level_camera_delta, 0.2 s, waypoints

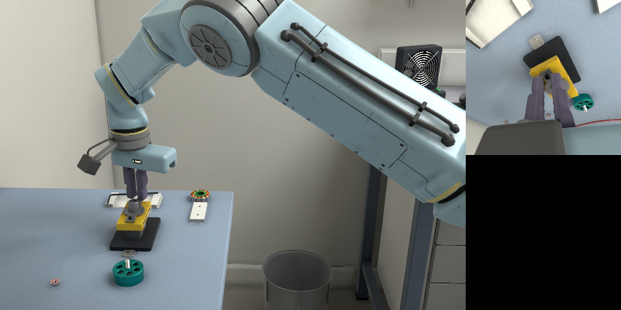R -175 432 843, 0 100 0, 93 0 -38, 10. Base. Camera 502, 0 40 92, 100 1 0

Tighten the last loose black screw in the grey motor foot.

R500500498500441500500 B500500500
